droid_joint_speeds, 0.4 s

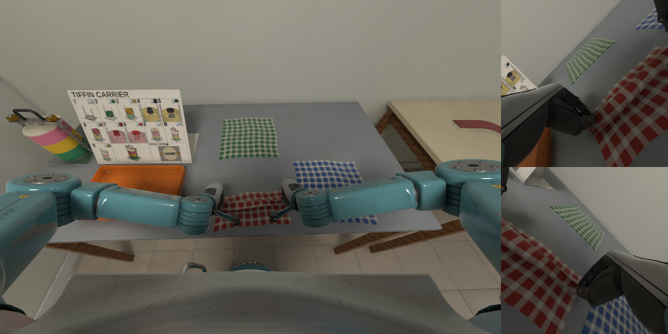R joints 67 39 -108 126 12 -81 101, 370 -122 57, 0 0 -100, 100 4 0, 0, tips 14 43 122, 17 56 124, 4 54 123. L joints 59 36 -102 126 10 -89 102, 356 109 56, 0 -1 -100, -100 -4 0, 0, tips 21 -47 122, 21 -58 126, 5 -45 121. Torso joints 347. Base. Head 0 55. Camera 127 0 612, 57 0 -82, 0 -100 0

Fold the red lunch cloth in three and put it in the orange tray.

[-0.10, 0.01, -0.06, 0.12, -0.14, -0.12, 0.08, 1.00, 0.000, 0.000, 0.000, 0.000, 0.000, 0.000, 0.000, 0.000, 0.000, -0.10, 0.00, -0.06, 0.11, -0.14, -0.12, 0.07, 1.00, 0.000, 0.000, 0.000, 0.000, 0.000, 0.000, 0.000, 0.000, 0.000, -0.001, 0.000, 0.000, 0.000, 0.00, 0.00]
